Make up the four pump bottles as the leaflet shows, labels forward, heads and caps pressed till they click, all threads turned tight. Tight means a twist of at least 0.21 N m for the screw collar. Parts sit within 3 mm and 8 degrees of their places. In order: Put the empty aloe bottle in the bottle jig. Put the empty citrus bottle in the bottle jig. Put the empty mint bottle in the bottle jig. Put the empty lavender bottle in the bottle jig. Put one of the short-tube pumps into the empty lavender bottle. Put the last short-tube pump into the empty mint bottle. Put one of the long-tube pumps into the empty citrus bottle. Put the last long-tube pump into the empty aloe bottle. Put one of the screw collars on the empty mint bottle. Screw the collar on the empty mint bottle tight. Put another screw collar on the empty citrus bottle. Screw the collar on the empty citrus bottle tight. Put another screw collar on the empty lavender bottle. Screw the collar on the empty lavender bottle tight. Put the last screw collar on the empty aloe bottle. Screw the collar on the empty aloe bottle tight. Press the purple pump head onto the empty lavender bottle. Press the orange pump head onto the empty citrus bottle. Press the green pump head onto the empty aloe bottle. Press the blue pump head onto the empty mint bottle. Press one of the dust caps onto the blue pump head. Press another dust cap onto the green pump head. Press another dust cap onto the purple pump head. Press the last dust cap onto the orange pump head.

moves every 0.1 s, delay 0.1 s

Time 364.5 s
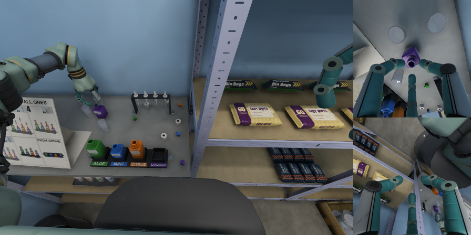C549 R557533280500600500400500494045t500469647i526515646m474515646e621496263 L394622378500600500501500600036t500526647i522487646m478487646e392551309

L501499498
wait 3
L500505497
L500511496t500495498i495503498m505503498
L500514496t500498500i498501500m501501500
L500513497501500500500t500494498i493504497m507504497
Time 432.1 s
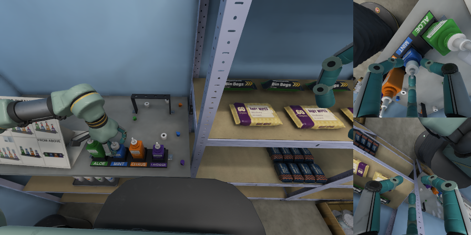C549 R557533280500600500400500494045t500469647i526515646m474515646e621497264 L437624318500600500402500521042t500529647i525485646m475486647e373562289

L500499499500425500500t500496500i497502500
L500499499500439500500t500495498i494503498m506503498
L500499499500457500500t500497500i498501500m503501500
L500499499500476500500t500496500i497502500m504502500
Li498501501
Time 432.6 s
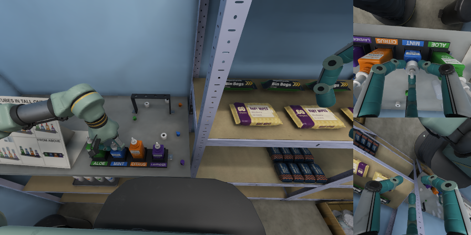C549 R557533280500600500400500494045t500469647i526515646m474515646e621496264 L437624318500600500419500441029t500522646i520488646m481489646e374567288

Li497502501
Lt500495498i495503498m506504497
Lt500491496i489506494m512508494
Lt500490495i488507493m513509493
Lt500491496i490506495m511507494
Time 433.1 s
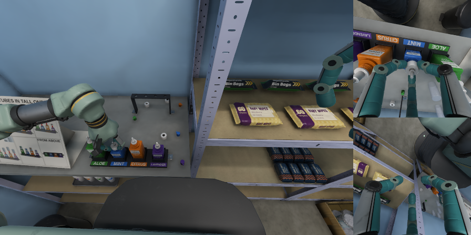C549 R557533280500600500400500494045t500469647i526515646m474515646e621496264 L437624318500600500423500436024t500520646i518490646m483490646e374568288

hold
Lt500491496i490506495m511507494
Li489506494m512507494
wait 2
L500499499500523500500t500490496m512508494
L501500499500547500500i488506494
L501500500500567500500
L500500499500576500500i489507494m513507493
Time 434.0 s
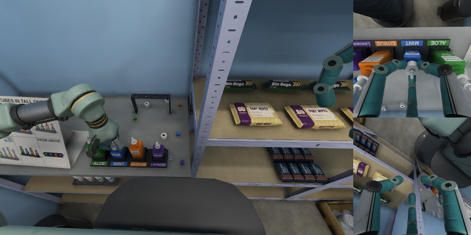C549 R557533280500600500400500494045t500469647i526515646m474515646e621496264 L438624318500600500409500459024t500520646i517489645m483490646e374567288

L500500499500579500500t500489495i488508494m515508493
L500500499500580500500t500487494i486510492m517509491
L501500499500581500500t500485493i484511491m519510489
L501500498500581500500i483511490m520510488e501482504
L501500498500581500500
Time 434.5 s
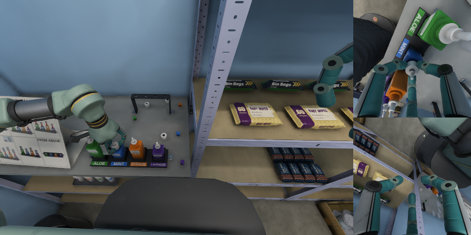C549 R557533280500600500400500494045t500469647i526515646m474515646e621496264 L438624318500600500419500559023t500520646i517490645m483491645e374561289

L500499498500580500500t500484493i483511490
L500499499500580500500
L500499499500580500500t500484492m520511489
L500500499500581500500
L500500498500581500500
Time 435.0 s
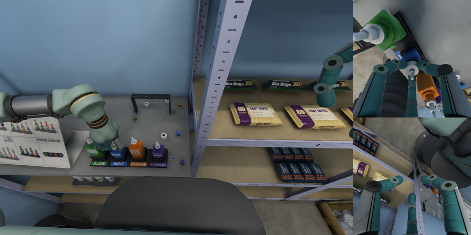C549 R557533280500600500400500494045t500469647i526515646m474515646e621496264 L438624318500600500512500599023t500520646i517490645m483490645e374555290

L500499498500581500500i482512489
L500499498500581500500e504482504
L500499498500580500500
L500500499500580500500
L500500499500580500500
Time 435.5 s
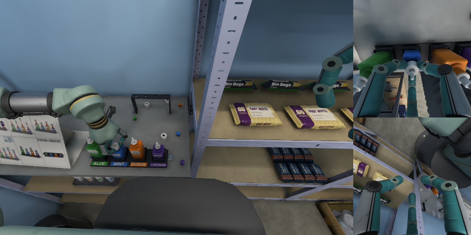C549 R557533280500600500400500494045t500469647i526515646m474515646e621497264 L438625318500600500593500536023t500520645i517490645m483490645e375549291

L500500499500581500500
L500499499500581500500
L500499499500581500500
L500499499500581500500
L500500499500580500500e506483504
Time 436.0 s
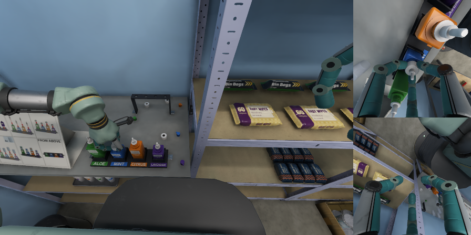C549 R557533280500600500400500494045t500469647i526515646m474515646e621497264 L437625318500600500576500436023t500519645i517490645m483490645e376544292

L500500499500580500500
L500500499500580500500
L500499499500581500500
L500499499500577500500t500488495i486509493m516509492
L500499499500556500500t500496499i495503498m506503498
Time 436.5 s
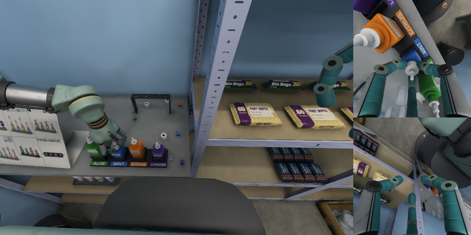C549 R557533280500600500400500494045t500469647i526515646m474515646e621496264 L437625318500600500480500402023t500519645i517490645m483490645e378537293

L500499499500531500500t500501500i501500500m499500500
L500499498500511500500t500502500i502499500m498499500
L500498498500497500500t500503500i503499500m498498500
L500498498500474500500t500504500i504498500m497498500
L501498499500450500500t500506500i505497500m495497500
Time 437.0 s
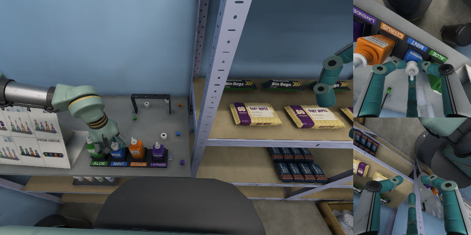C549 R557533280500600500400500494045t500469647i526515646m474515646e621496264 L437625318500600500449500414029t500523646i520488645m480489646e379535294

L501498499500431500500i504498501
L501498499500422500500e496513499
L500499499500419500500t500502501i502499501
L500499499500418500500
L500499499500418500500m499500500
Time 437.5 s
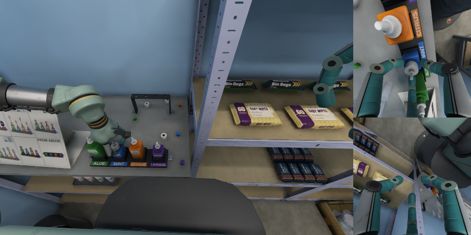C549 R557533280500600500400500494045t500469647i526515646m474515646e621497264 L438625318500600500536500407040t500529646i524486646m476486646e377540293

L500499499500418500500
L500499499500418500500
L500499499500418500500
L500499499500418501500e499513500
L500499499500417501500
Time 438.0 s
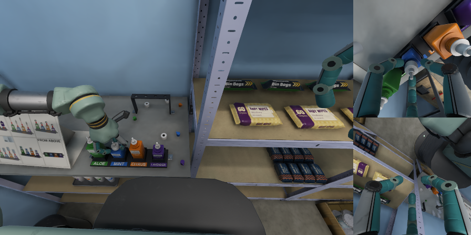C549 R557533280500600500400500494045t500469647i526515646m474515646e621497264 L438625318500600500599500489041t500529647i525486647m475486646e375546292

L500498500500417500500
L501498500501417500500
L500499499501418500500
L500499499500418500500t500495500i497502500m503501501
L500499499500418500500e499513499
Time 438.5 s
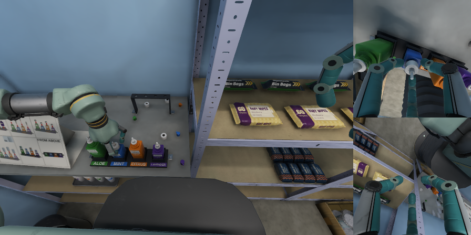C549 R557533280500600500400500494045t500469647i526515646m474515646e621496264 L438625318500600500555500584041t500529647i525486647m475486646e374552291

L500499499500421500500t500497499i497502499m502501499
L500499499500436500500t500492497i489506496m510506496
L500499499500455500500t500495500i497502500m504502500
L500499499500475500500t500497501i498501501
Lt500499500i498501500m501501500
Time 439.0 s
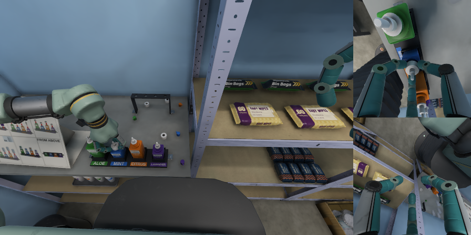C549 R557533280500600500400500494045t500469647i526515646m474515646e621496264 L438624318500600500471500596028t500521646i519489646m481489646e374556290

Lt500492496i487507494m511507494
Lt500487493i481510490m517511490
Lm516509491
Lt500487494i482509490m517510491
Lm517510490
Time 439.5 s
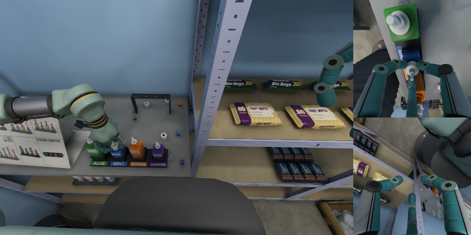C549 R557533280500600500400500494045t500469647i526515646m474515646e621496264 L437624318500600500465500594024t500520645i517490645m482490645e374557290

Lt500487494i482510489
hold
hold
L501499498500521500500
L501500498500542500500
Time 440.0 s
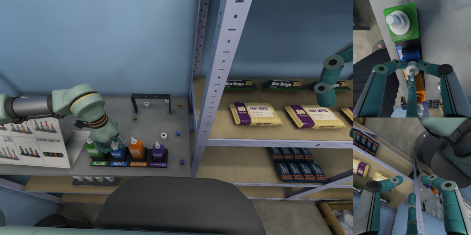C549 R557533280500600500400500494045t500469647i526515646m474515646e621496264 L437624318500600500465500594024t500520645i517490645m482490645e374557290

L501501498500560500500
L500500499500567500500
L500500499500570500500
L500500498500571500500t500485492i480510488m520510488e503486503
L500500498500571500500
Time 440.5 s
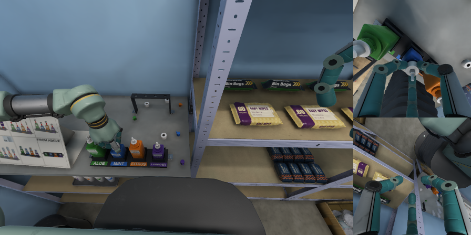C549 R557533280500600500400500494045t500469647i526515646m474515646e621496264 L438625318500600500541500591023t500520645i517490645m482490645e374554291

L500500498500572500500
L500499498500572500500
L500499499500570500500
L501499499500560500500
L500499499500548500500
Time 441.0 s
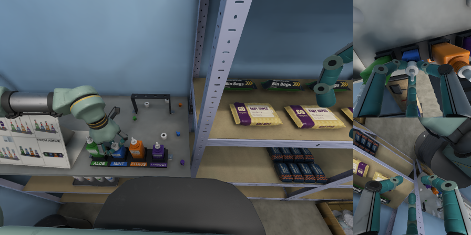C549 R557533280500600500400500494045t500469647i526515646m474515646e621496264 L437625318500600500598500520023t500519645i517490645m483490645e375549291

L500499499500539500500e502491502
L500499499500534500500
L500499499500532500500
L500499498500531500500
L500499498500531500500
